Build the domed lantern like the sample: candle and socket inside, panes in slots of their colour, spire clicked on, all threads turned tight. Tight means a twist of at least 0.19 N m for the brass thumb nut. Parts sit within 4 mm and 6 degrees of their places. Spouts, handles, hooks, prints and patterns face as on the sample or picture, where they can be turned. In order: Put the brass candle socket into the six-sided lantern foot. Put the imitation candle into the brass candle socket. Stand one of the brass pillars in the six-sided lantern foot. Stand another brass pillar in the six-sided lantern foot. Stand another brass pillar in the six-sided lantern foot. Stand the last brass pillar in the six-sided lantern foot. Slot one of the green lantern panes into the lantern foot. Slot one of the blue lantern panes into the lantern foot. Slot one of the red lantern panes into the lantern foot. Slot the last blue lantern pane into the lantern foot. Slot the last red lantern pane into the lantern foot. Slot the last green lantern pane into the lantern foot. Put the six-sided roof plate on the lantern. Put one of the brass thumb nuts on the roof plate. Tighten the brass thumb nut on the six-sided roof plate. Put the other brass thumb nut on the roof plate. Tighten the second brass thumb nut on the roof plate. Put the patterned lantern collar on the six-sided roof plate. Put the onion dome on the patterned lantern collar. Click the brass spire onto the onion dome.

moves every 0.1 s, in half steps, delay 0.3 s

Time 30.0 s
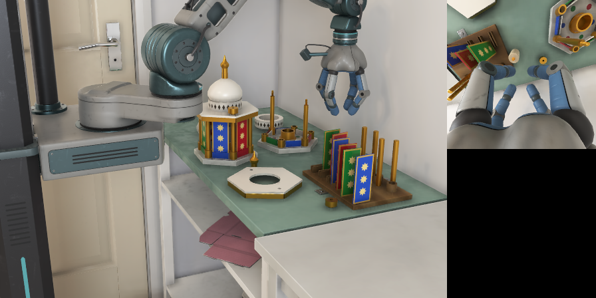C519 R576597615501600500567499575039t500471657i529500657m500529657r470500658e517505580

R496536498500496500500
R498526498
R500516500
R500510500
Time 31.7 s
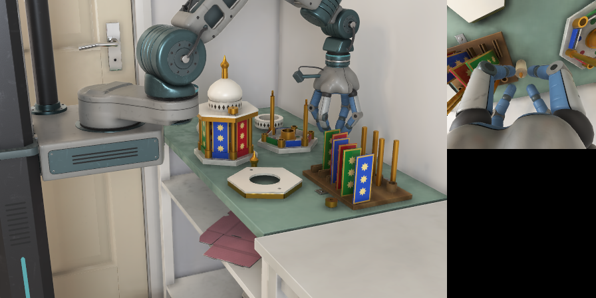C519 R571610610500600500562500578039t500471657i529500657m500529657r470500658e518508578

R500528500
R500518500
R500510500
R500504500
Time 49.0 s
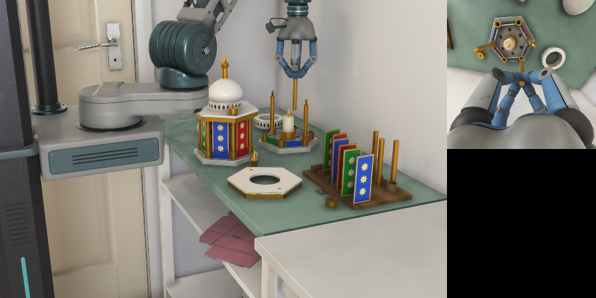C519 R553586671500600500519500598006t500488657i513500656m500513657r488500657e510509614

hold
hold
hold
R500500500
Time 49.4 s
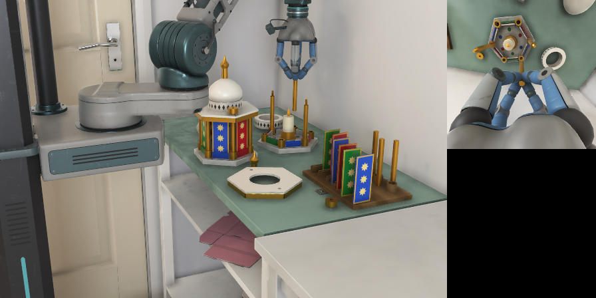C519 R553587671500600500519500598006t500488657i513500656m500513657r488500657e510509614

R500504500e502506498
R500510500e504510498
R500512498
R500510500
R500510500
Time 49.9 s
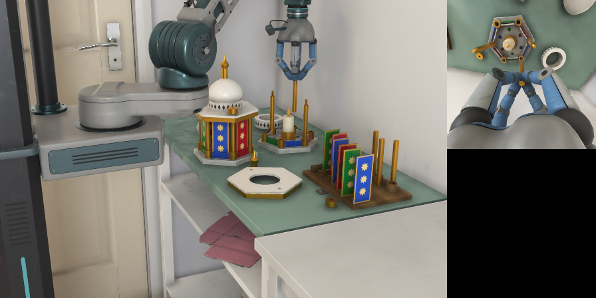C519 R553588671500600500519500598006t500488657i513500656m500513657r488500657e511509614

R500510500
R500510498
R500510500
R500510500
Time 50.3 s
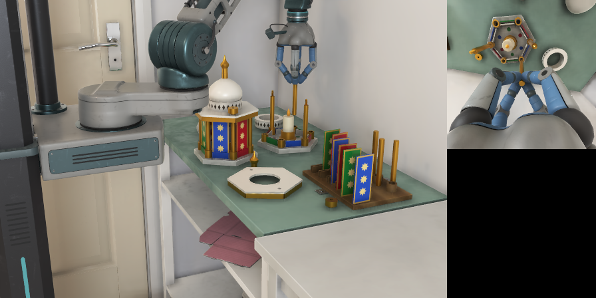C519 R553590671500600500519500598006t500488657i513500656m500513657r488500657e511510614

R500512500
R500510500
R500510500
R500510500
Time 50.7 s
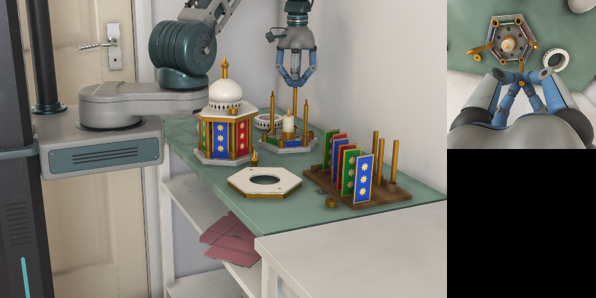C519 R553592671500600500519500598006t500488657i513500656m500513657r488500657e511511614

R500512500
R500512500t500515491i477501485m500475483r524501485
R500510500
R500510500
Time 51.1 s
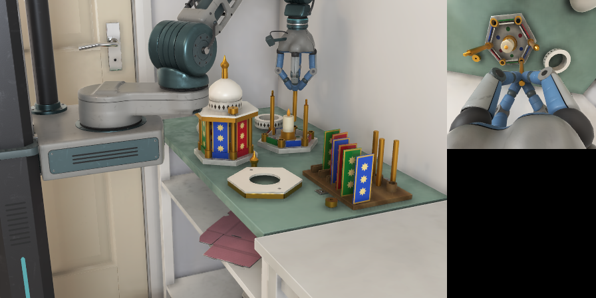C519 R554595671500600500519500598006t500488657i513500656m500513657r488500657e512512614

R500510500
R500510500
R500510500
R500510498
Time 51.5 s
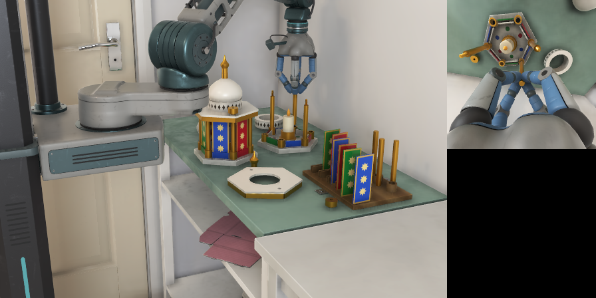C519 R554597671500600500519500598006t500488657i513500656m500513657r488500657e512513615

R500510498
R498512500
R498512500
R500510500
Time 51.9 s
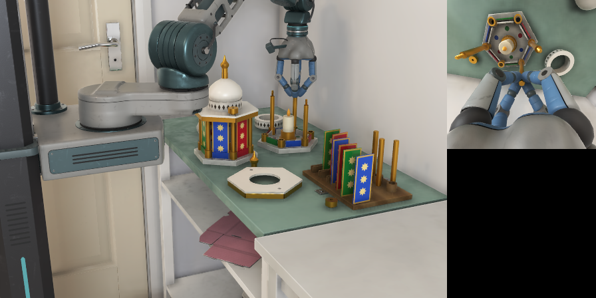C519 R554600671500600500519500598006t500488657i513500656m500513657r488500657e512513615

R502510500
R500510500
R500510500
R500508498
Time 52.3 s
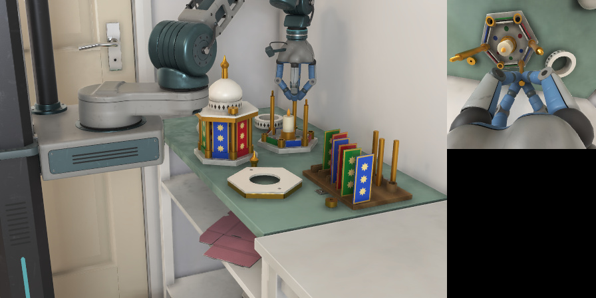C519 R553602671500600500519500598006t500488657i513500656m500513657r488500657e513514615

R500506498
R500506500
hold
hold
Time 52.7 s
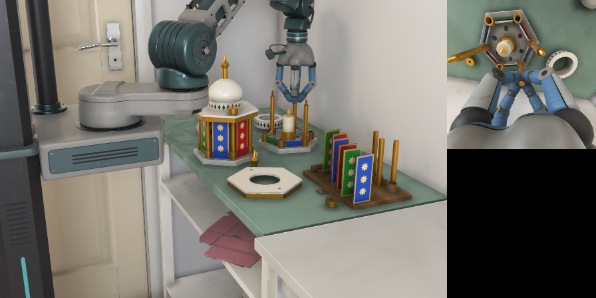C519 R553604671500600500519499598006t500488657i513500656m500513657r488500657e513515615

hold
R500504500t500508496i488501494m500487493r512501493
R500500500t500501500i499500500m500499500r501500500
Rt500498500i502500500m500502500r498500500
Rt500496500i504500500m500504500r496500500
Rt500491499i508500499m500508499r492500499
Rt500490500i509500500m500509500r491500500
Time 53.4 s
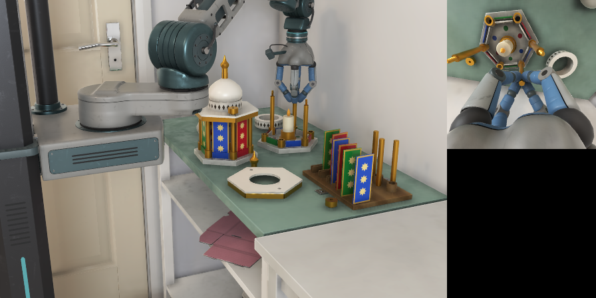C519 R553604671500600500519500598008t500487657i514500657m500515657r486500657e513515615

Rt500494500i505500500m500505500r494500500
Ri502500501
hold
hold
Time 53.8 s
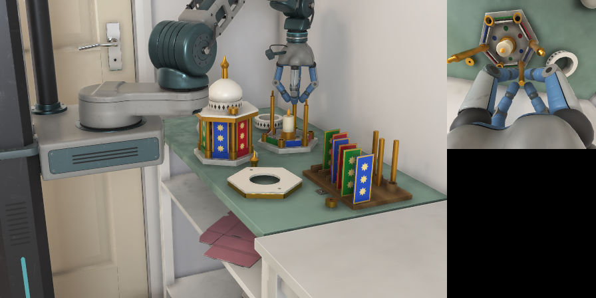C519 R553604671500600500519500598025t500478657i522500657m500522657r479500657e513515616

hold
R500490500t500499500i499500500
R500478500t500504499i493500497m500494498r506500498
R500458498t500503500i498500500m500497500r503500500
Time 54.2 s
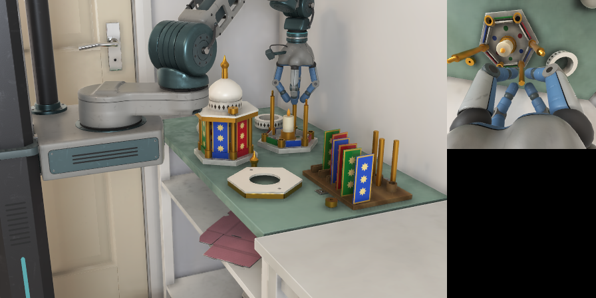C519 R553604671500600500519500598026t500477657i522500657m500523657r478500657e513515616

R502446494t500504498i492500497m500493497r507500497
R508446479t500500501i501500501m500500501r500500501
R517456459t500504498i493500497m500493497r507500497
R530470432500504500500t500499502i503500502m500502502r497500502
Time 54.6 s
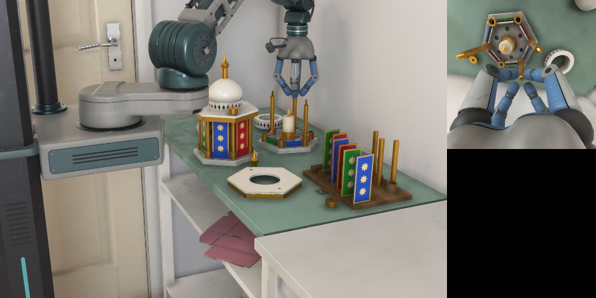C519 R554598670500600501519499598020t500480657i519500656m500519656r481500656e512513615

R539482413500506500500t500504498i494500497m500494497r506500497
R542494401500506502500t500497501i504500502m500504502r496500502e514490433
R542502399500506502500t500499501i504500502
R542506399498506500500
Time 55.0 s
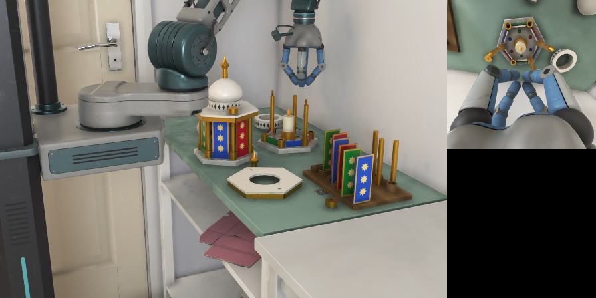C519 R558589660501600501521499598016t500482656i516500656m500516656r484500656e512508608

R542506399498506500500t500499501
R544508401500506500500m500501501
R546510399500506500500
R544506399500506500500
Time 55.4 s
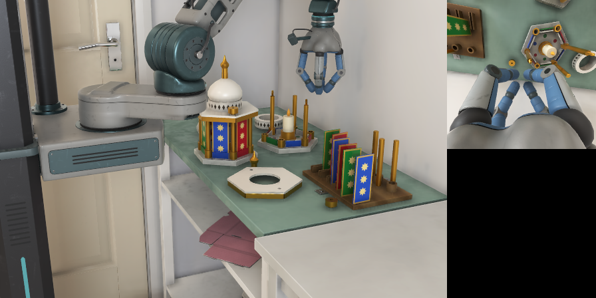C519 R567590639500600500525500597019t500480657i519500657m500519657r481500657e514505594

R542502401500506500500
R542496401498506500500
R544494401498506500500e514510451
R544492403500506500500
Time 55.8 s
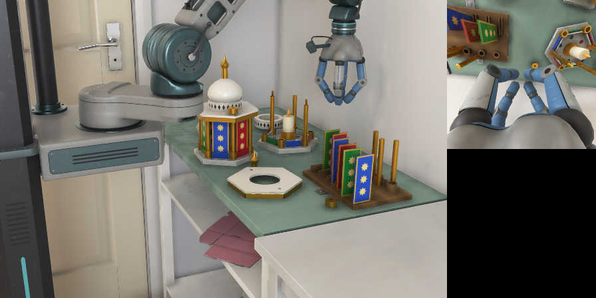C519 R577591617500600501529499596021t500480657i520500658m500520658r481500657e517505582

R542494405500506500500
R535502421
R527512440
R517520461
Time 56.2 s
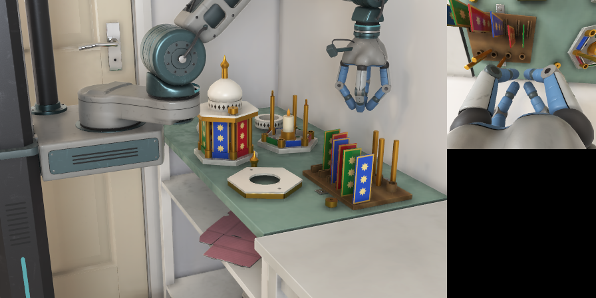C519 R586590596500600500533500594021t500480657i520500658m500520658r481500657e521506572

R510522481500502500500
R502518494
R500512498
R500506500
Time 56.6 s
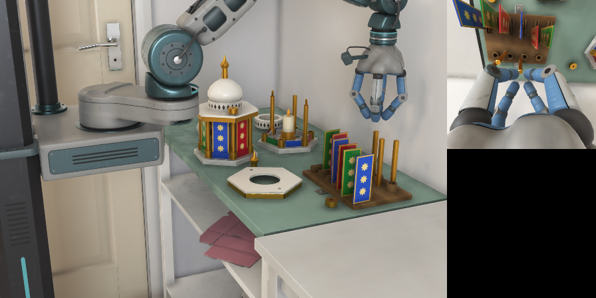C519 R591593584500600500534500594021t500480657i520500658m500520658r481500657e524508566

R500504502
hold
R500502500
hold
